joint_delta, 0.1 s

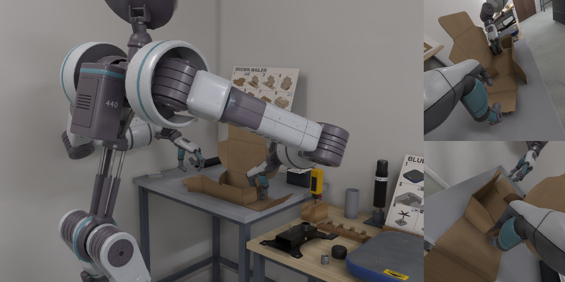R joints 79 34 -89 90 88 -42 -50, 670 14 23, 19 1 -98, -7 100 0, 0, tips 20 45 153, 27 62 153, 6 63 153. L joints 30 50 -13 92 92 -73 -61, 616 383 71, 3 -15 -99, -39 91 -15, 34, tips 23 -21 139, 23 -96 141, 9 -54 93. Torso joints 531. Base. Camera -732 -1121 637, 69 70 -21, 71 -70 0

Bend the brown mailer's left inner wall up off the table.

R491493496481505502484500t505527490i502486494m500495498 L605450448335542389296499t500500500i500500500m500500500 T498 B500500500
